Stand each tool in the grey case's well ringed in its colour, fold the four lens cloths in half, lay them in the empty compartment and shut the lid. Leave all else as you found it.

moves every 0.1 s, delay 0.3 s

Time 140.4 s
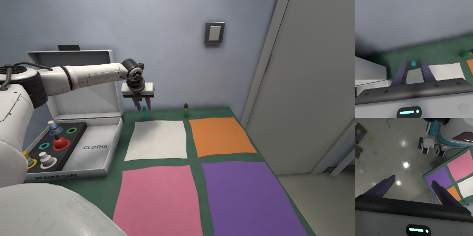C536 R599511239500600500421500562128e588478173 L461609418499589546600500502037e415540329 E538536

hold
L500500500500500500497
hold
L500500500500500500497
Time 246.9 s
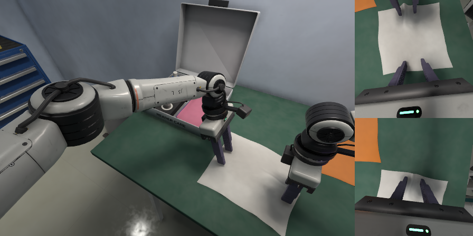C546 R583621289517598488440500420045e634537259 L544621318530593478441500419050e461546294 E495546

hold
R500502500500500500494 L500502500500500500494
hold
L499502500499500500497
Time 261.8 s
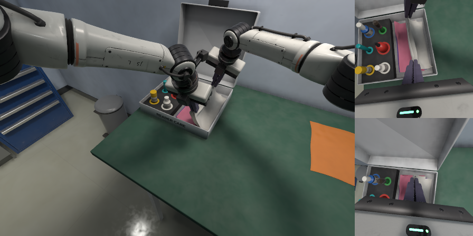C546 R545604401498590544583526451003e580539304 L519604359524589539586499449002e445517293 E495546

R489510507503500502500 L489510507
R490509507503500502500 L489509507
R491508506 L490508505
R492507505502501501500 L492507504
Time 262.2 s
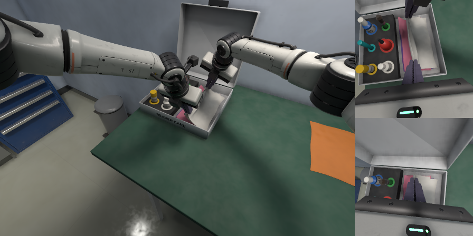C546 R540609404496588548582530451003e576542305 L514609362524588540586500449002e442520294 E495546

R493505504 L493505504
R495504503501500501500 L494504504
R496503502 L496502503
R497502502 L498501501
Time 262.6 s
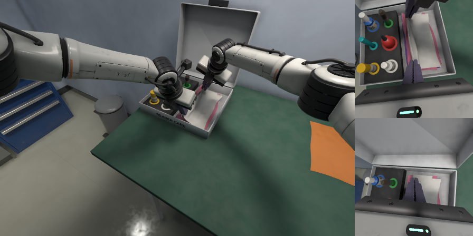C546 R536613407494586551581534452003e572545305 L510613364524588540586500449002e439523295 E495546

L499500500
hold
hold
hold
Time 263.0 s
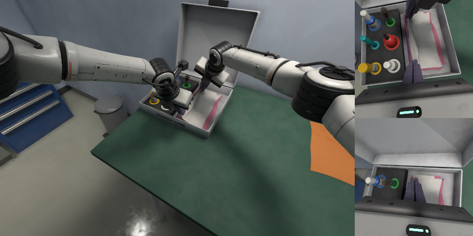C546 R534614408494586551581535452003e570546306 L508614365524588540586500449002e438524295 E495546

hold
R500498500 L500498500
R500494501 L500495500
R499489501500500501500 L499489500499500500500
R498484501 L498484501
R498480501500500502500 L497480501
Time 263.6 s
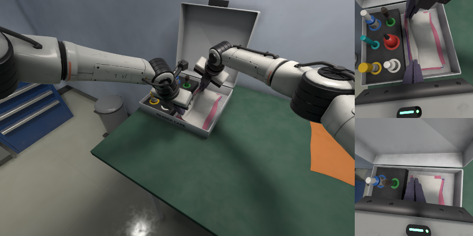C546 R534614408494586551581535452003e570546306 L508614365524588540586500449002e438524295 E495546

R498478501 L498478501499500501500
R498477501500499502500 L498477501
R497477502e500486501 L498477501
R498477502500500502500 L497476502500500501500
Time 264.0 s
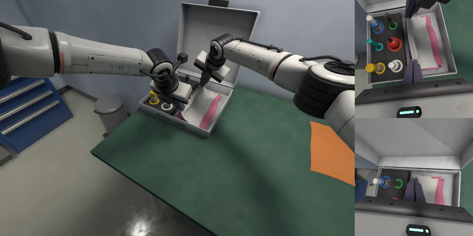C546 R533607408492585551580536452003e570543306 L507607366524589539586499449002e437521294 E495546

R497476502501500502500 L497477501
R497477502 L497477502500500502500
R498477502500499501500 L497478502
R497479502500499502500 L498479501500499502500e504488496
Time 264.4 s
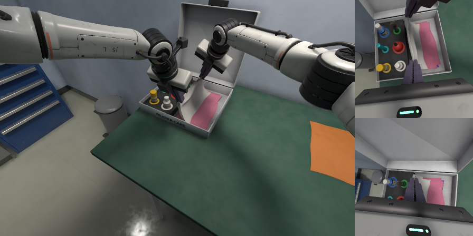C546 R532597409490585551579538453003e571538306 L506597366523589539586500448002e436517293 E495546

R498482501 L498482501e503489496
R499488501 L499487501500500501500e502493498
R500493501 L499493500
R500497501 L500497500
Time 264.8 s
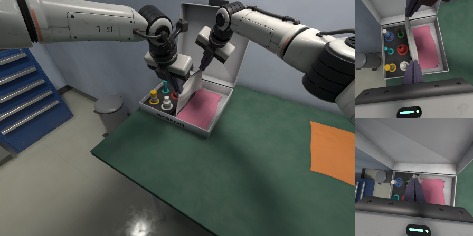C546 R531587409487585551579540454003e570534306 L505587367521590539586502449003e436512291 E495546

hold
hold
hold
hold
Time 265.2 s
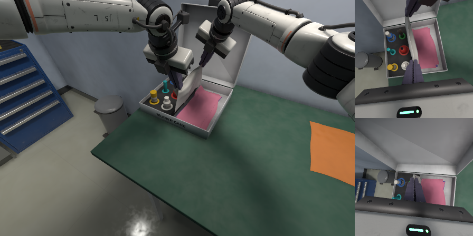C546 R531584410487585552579541454003e569532306 L505584367520590539586503449003e437510291 E495546

R500500500500500501500
hold
R500500500
hold
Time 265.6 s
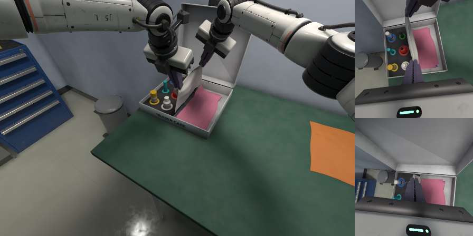C546 R531584410487585552579541454003e569532306 L505583367520590539586503449003e437510291 E495546

hold
hold
hold
R501501500 L500501500
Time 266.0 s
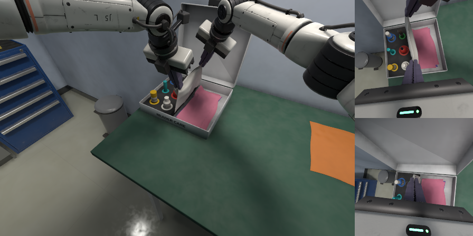C546 R531584410486585551578541454003e569532306 L505583367520590539586503449003e437510291 E495546

R501503500 L501504499500500501500
R503507499 L502507498
R504510498 L504510498501500502500
R506513497 L505512497
R507514496 L507514495501500502500
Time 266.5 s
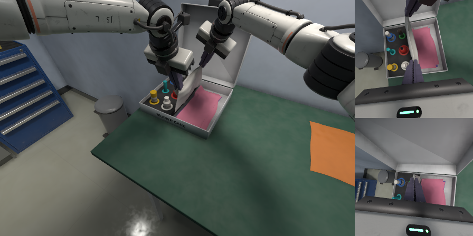C546 R531585410486585551578541454003e569532306 L505585367519590539586504449003e437511291 E495546

R509514494 L509514494501500502500
R511513493 L512514493501500502500
R513513493 L513513492501500502500
R514513492 L514513492501500502500
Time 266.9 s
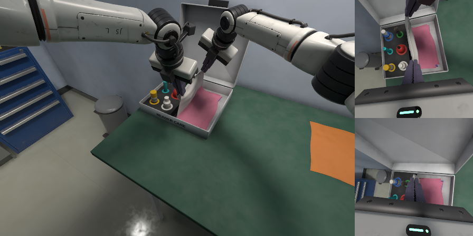C546 R534590408486585552578541454003e574535305 L508590365517590540586507449003e439511291 E495546

R514513492499500499500 L514513492501500502500
R514514492 L514513491502500501500
R513515492499500499500 L513514492502500501500
R513515492499500499500e512502497 L513514492501500501500
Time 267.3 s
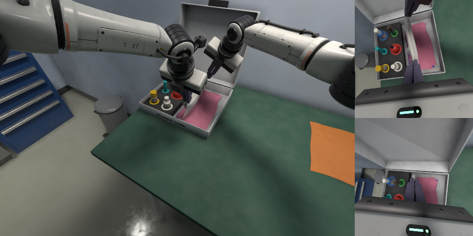C546 R539596405486585552578541453003e583538304 L513596362514590542585510449003e445512292 E495546

R513514493498500499500 L513514492501500501500
R513513493498499499500 L512514492501500501500
R512514492498499499500 L512514492501500501500e509511502
R513515493498500499500 L513514492501500502500e508518504
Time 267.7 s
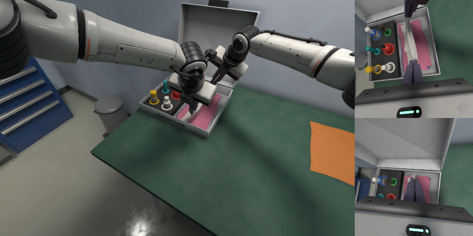C546 R545602401488586550579539453003e589539302 L519602359513589544585513449003e451514292 E495546

R511515493498500499500 L511514493501500502500e508516503
R511513494499500499500 L510513494501500501500e509512502
R510510495499500499500 L509511495501500501500e507511501
R507508496 L508508495e506510501
